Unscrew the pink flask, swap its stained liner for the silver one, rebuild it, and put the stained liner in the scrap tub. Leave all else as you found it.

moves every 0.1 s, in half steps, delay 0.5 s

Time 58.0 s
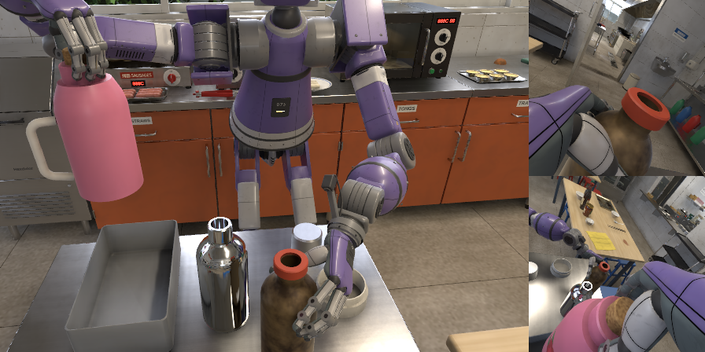C531 R427542400500600500584500446054t515513624i521583625m504582626r487575622e393541465 L508621358416547473470500595096t515516621i521394624m504394625r487394621e576611460

L514476504i501498498
hold
hold
hold
L497484501500502493500t500494503i500510503m500506503r500506503
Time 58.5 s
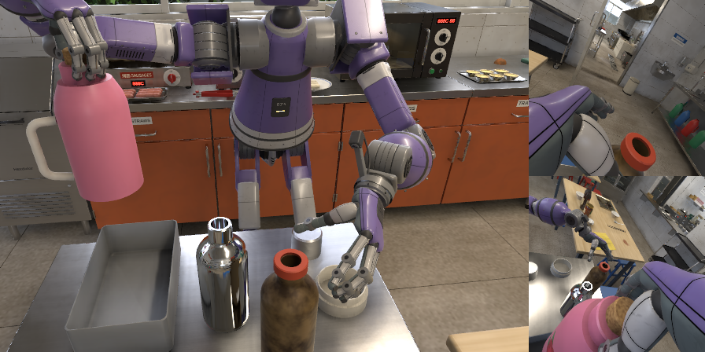C531 R427542400500600500584500446054t515513624i521583625m503582626r487575622e393541465 L518602361416547473469500595096t515521619i521387621m504387622r487386618e586606459

L492468502500506484500t500489505i500516504m500512504r500511504
L483458506503510476500t500488504i500514502m500513503r500512503
L471462510504512470500t500490502i500508499m500511501r500510501
L459472518503512464500t500492501i500503498m500511500r500511500
L450482522504514463500t500497500i500500499m500511500r500511500
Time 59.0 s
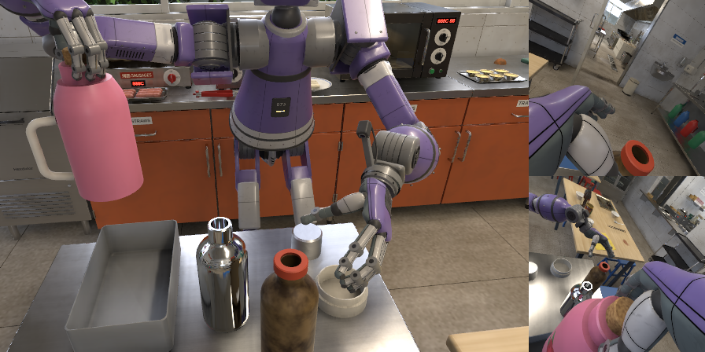C531 R427542400500600500584500446054t515513624i521583625m504582626r487575622e393541465 L520599362416547473470500595096t515519619i521389622m504387622r487386618e588605459

L446492524504514463500t500498500i500502500m500505500r500506500
L446496521503514464500t500495500m500504500r500504500
L445496523503512464500t500494500
L445496523504512465500t500494500i500501500
L444494525503514464500i500503500m500501500e455450466
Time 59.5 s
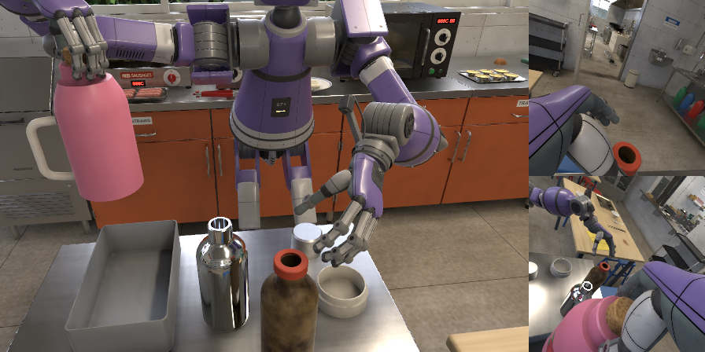C531 R427542400500600500584500446054t515513624i521583625m503582626r487575622e393541465 L515592364426565480478504597084t515505624i521408625m504403625r487402621e586596451

L444496525503514464500t500490501i500506500m500503500
L444496525503514464500t500499500i500500499m499500500
L442498524504512463500i500498500m500499500
L442498524504512463500
L444498525504512465500e436442483
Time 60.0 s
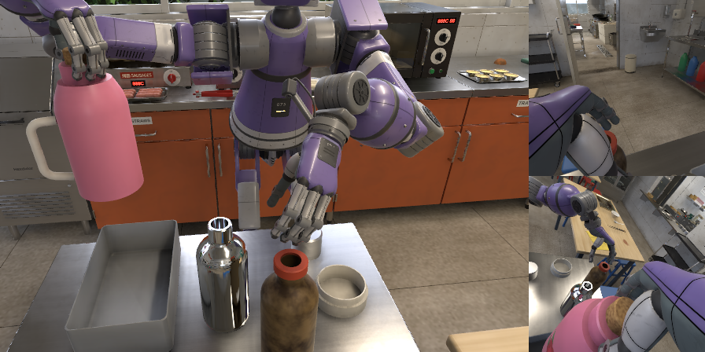C531 R427542400500600500584500446054t515513624i521583625m504582626r487575622e393541465 L501591370449585490491506599072t515498624i521410625m504411625r487410621e577586442

L449504523502512469500e447440487
L458510519502510473500e454446491
L471524513502508480500e470466496
L484528507502504489500e487480499
L493520503e498490499
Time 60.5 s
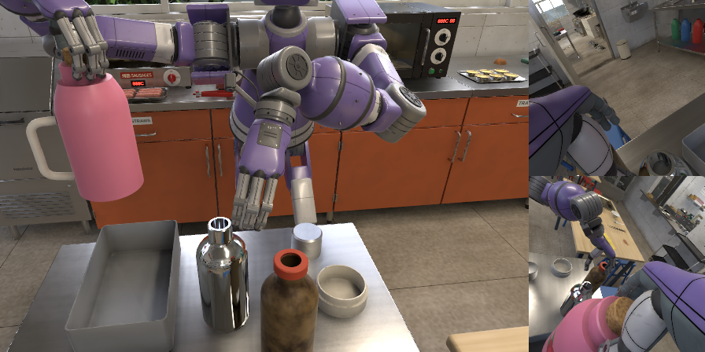C531 R427542400500600500584500446054t515513624i521583625m503582626r487575622e393541465 L488591377479598497505504600069t515495624i521411625m504411625r487410621e562574435

L497508501
hold
hold
L500520500t500497500i500503500m500503500r500503500e504500500
L502540501t500491500i500508500m500508500r500509500e512498500
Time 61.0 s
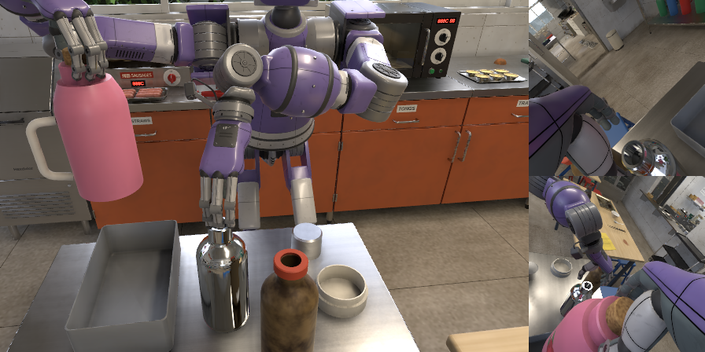C531 R427542400500600500584500446054t515513624i521583625m503582626r487575622e393541465 L479595381500600500513500599070t515496624i521411625m504411625r487410621e552563433

L502548501t500488500i500512500m500512500r500513500e510498499
L502544501t500488500i500512500m500512500r500512500e507498500
L500526500t500489500i500512500m500512500r500512500e504498500
L500510500t500490500i500512500m500512500r500512500
Lt500495500i500512500m500512500r500512500
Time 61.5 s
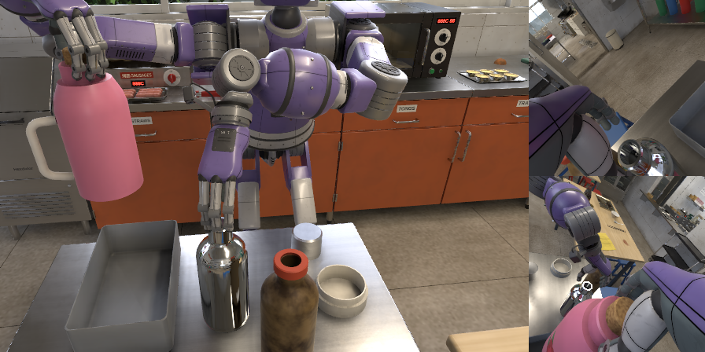C531 R427542400500600500584500446054t515513624i521583625m503582626r487575622e393541465 L479597381500600500513500599069t515495624i521411625m504411625r487410621e552562433

Lt500501500i500501500m500506500r500505500
Lt501488498i500506498m500500499
Lt502474493i499510496m500501497
Lt503466490i499516495m500505497
Lt502470491i499518495m500508497
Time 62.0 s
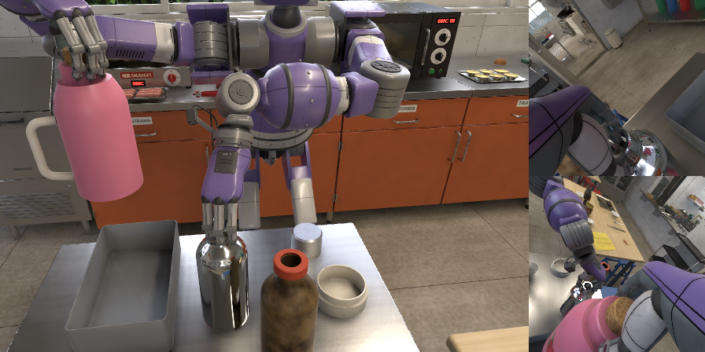C531 R427542400500600500584500446054t515513624i521583625m504582626r487575622e393541465 L479606381499600500513500599037t515480625i521428626m504429625r487429621e554562433

Lt502471491i499522494m500511497r500503500
hold
L502496501m501511497
L504478500m501510497e504476498
L512456503e514454496
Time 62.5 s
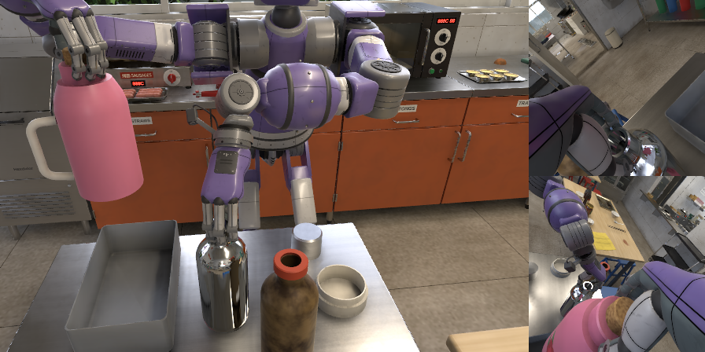C531 R427542400500600500584500446054t515513624i521583625m503582626r487575622e393541465 L479606381499600500513500599034t515478624i521428625m504429625r487434621e554562433

L534442506e534452497
L557444513e560468501
L580460517e583482505
L597474520e598490511
L602484521e601506518
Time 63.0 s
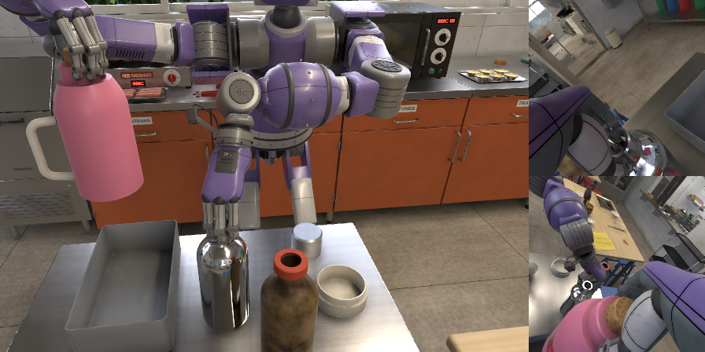C531 R427542400500600500584500446054t515513624i521583625m503582626r487575622e393541465 L479605381500600500513500599034t515478624i521429626m504430625r487437621e554560433

L601484522
L602488523
L605484523
L603486522
L599486521
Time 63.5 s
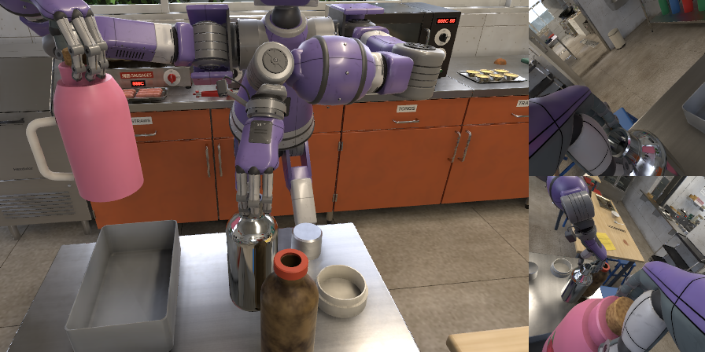C531 R427542400500600500584500446054t515513624i521583625m503582626r487575622e393541465 L495594385499600500513500599034t515478624i521429626m504430625r487437621e571553434

L588488520e572494547
L574490516e561496543
L547504511e538500530
L526516506
L510512503
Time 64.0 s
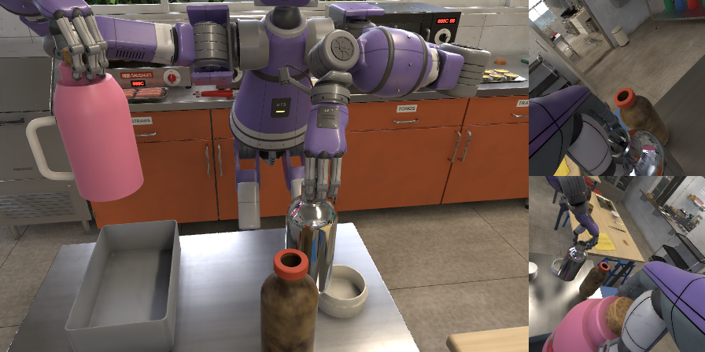C531 R427542400500600500584500446054t515513624i521583625m504582626r487575622e393541465 L522590390499600500513501599034t515478624i521429626m504430625r487437621e595555442

hold
hold
hold
L500516500498500499500
L499534502
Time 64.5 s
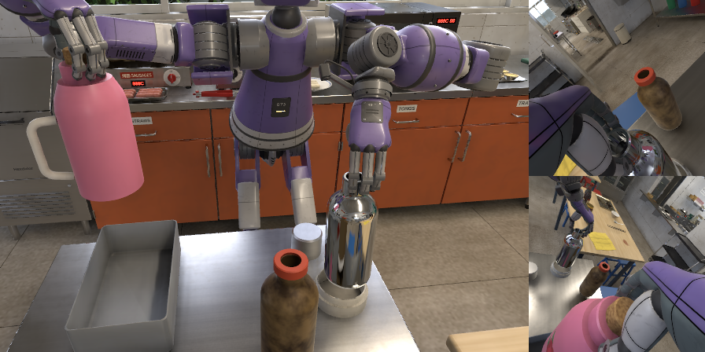C531 R427542400500600500584500446054t515513624i521583625m503582626r487575622e393541465 L538590394499600500513500599034t515478624i521429626m504430625r487437621e609555451

L499548502
L499544502
L500538500
L500526500
L500514500
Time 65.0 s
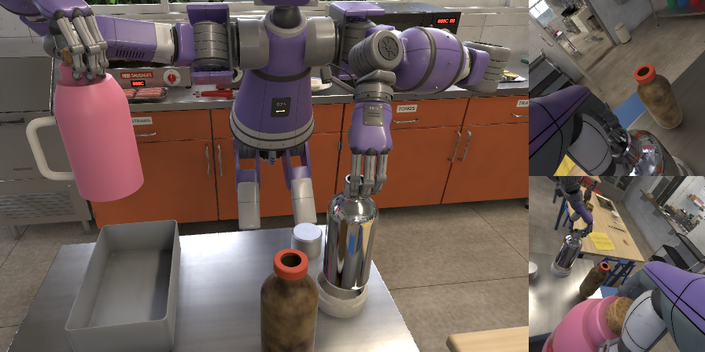C531 R427542400500600500584500446054t515513624i521583625m503582626r487575622e393541465 L538592394500600500513501599034t515478624i521429626m504430625r487437621e609556452

hold
hold
hold
Lt501484497i500510498m500505499
Lt501500500i500501500m500501500
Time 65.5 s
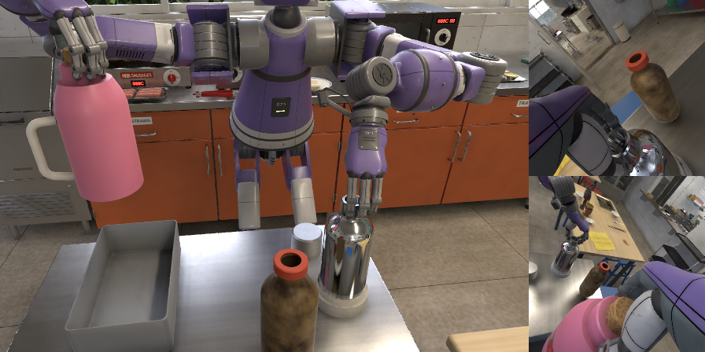C531 R427542400500600500584500446054t515513624i521583625m503582626r487575622e393541465 L538603394500600499513501599034t515478624i521429626m504430625r487437621e609562452

Lt500501500i500499500m500499500r500499500
Lt500501500i500498500m500498500r500498500
L500498500t500501500i500498500m500497500r500497500
L500494500t500502500i500498500m500497500r500496500
L500476500t500507500i500493500m500492500r500488500
L498454499t500512499i500488499m500488499r500483500e498472496
L492444490t500515500i500484500m500484500r500478500e490464489
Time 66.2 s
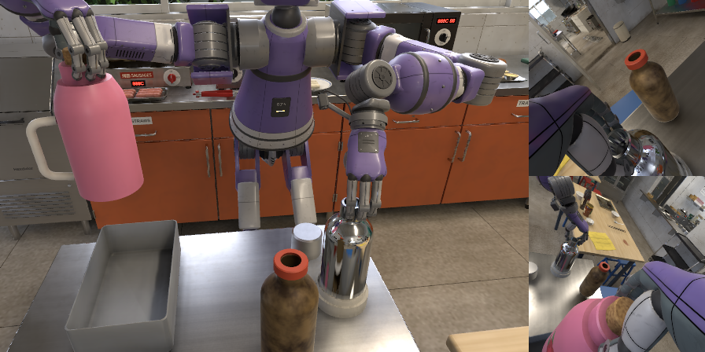C531 R427542400500600500584500446054t515513624i521583625m503582626r487575622e393541465 L538604394500600499513501599038t515481625i521427626m504429626r487436621e609563452

L481446477t500514500i500485500m500485500r500482500
L462466454i500491500r500487500
L443480431
L431490417
L426492412
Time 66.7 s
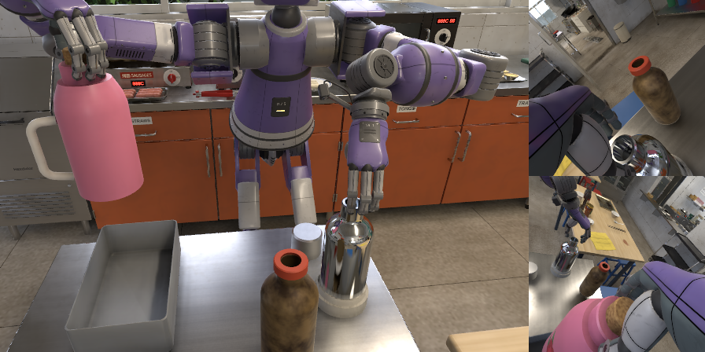C531 R427542400500600500584500446054t515513624i521583625m503582626r487575622e393541465 L538597394500600499513501599056t515489624i521418625m503418625r487421622e609560452

L427494411
L431494413e399486463
L437500421e405486472
L446506433
L466522459
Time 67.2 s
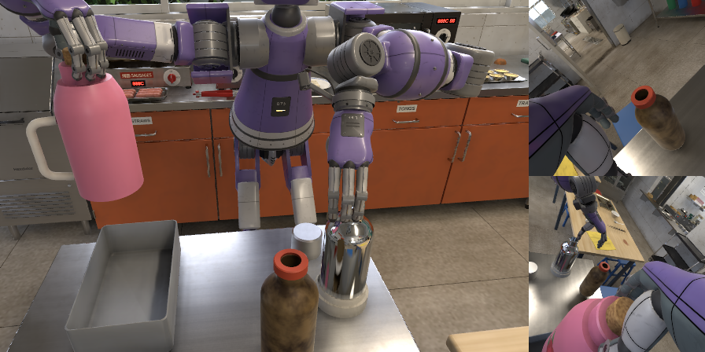C531 R427542400500600500584500446054t515513624i521583625m503582626r487575622e393541465 L525590379500600500513500599080t515501624i521406626m503406626r487405622e596555442

L483526478
Rt506545485 L496526491
hold
hold
hold
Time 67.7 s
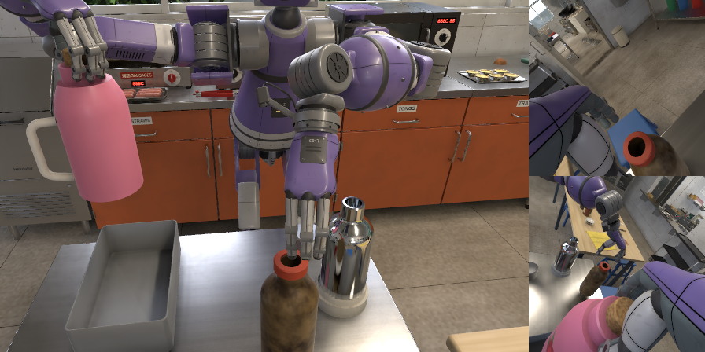C531 R427542400500600500584500446054t515513624i521583625m503582626r487575622e393541464 L509590360500600500513500599080t515501624i521406626m503406626r487405622e571553433

L501518503t500498500i500502500m501502500r500503500
L500536504t500492500i500508500m501508500r500508500
L501546503t500489500i500512500m500512500r500512500
Rt502545485 L499540502t500489500i500511500m500512500r500512500
L500526500t500489500i500511500m500512500r500512500
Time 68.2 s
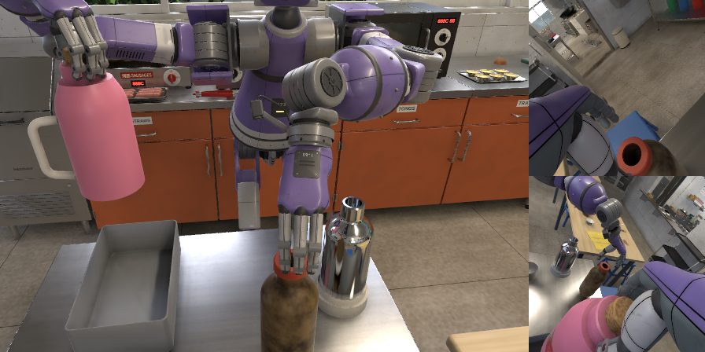C531 R427542400500600500584500446054t517513625i521583625m504581626r487575622e393541464 L508594358500600499513501599080t515501624i521406626m503406626r487405622e567555433

L500510500t500490500i500511500m500511500r500511500
Lt500490500i500505500m500506500r500505500
Lt500501500i500501500m500500499r500506500
Lt500495499i500504499m500501499
Lt501489498i499508498m500504498
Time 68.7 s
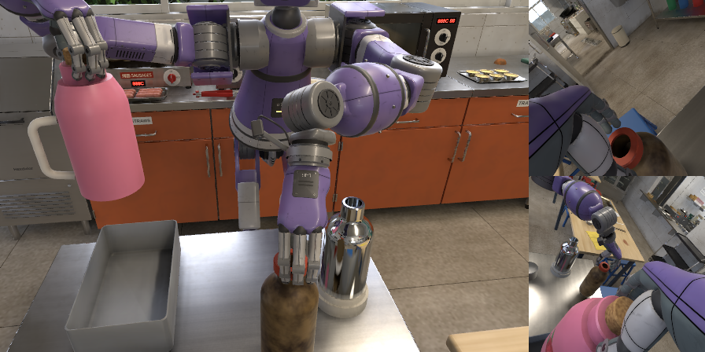C531 R427542400500600500584500446054t517513625i521583625m504582626r487575622e393541464 L508603358500600499513501599057t515490625i521418626m504418626r487418622e568559433

Lt501484497i499510498m500505499
hold
Lt501483497i500512498m500506499r500502500
Lm500507499
L499496502
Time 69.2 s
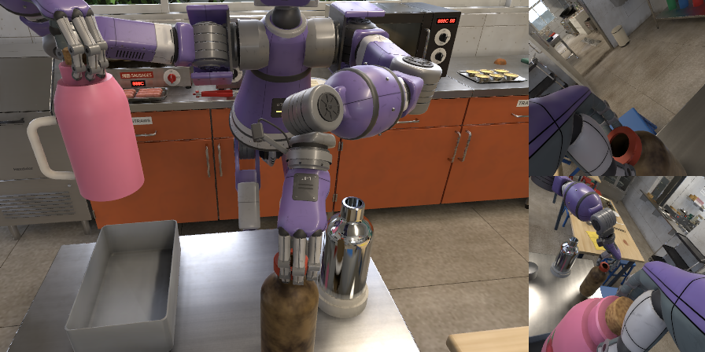C531 R427542400500600500584500446054t516513625i521583625m504582626r487575622e393541464 L508603358500600499513501599046t515485624i521423625m504424625r487429622e568560433

Rt502545485 L501478503
L502460504
L512456514
L524464530
L544478552e570488516
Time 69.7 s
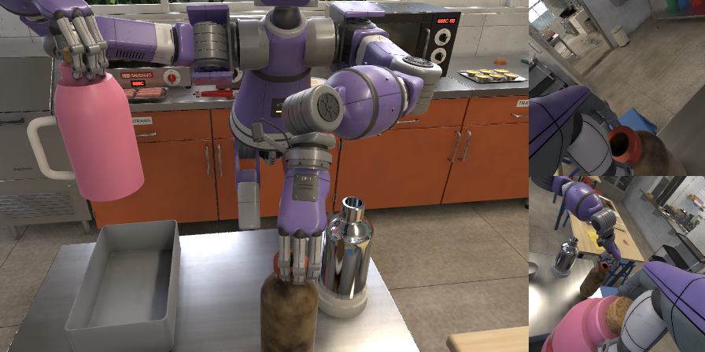C531 R427542400500600500584500446054t516513625i521583625m503582626r487575622e393541464 L508603358500600499513501599044t515483624i521424625m504426625r487431622e568560433

L559486570e591492524
L567492579e597498532
L573496585e598502539
L572492587
L568496585
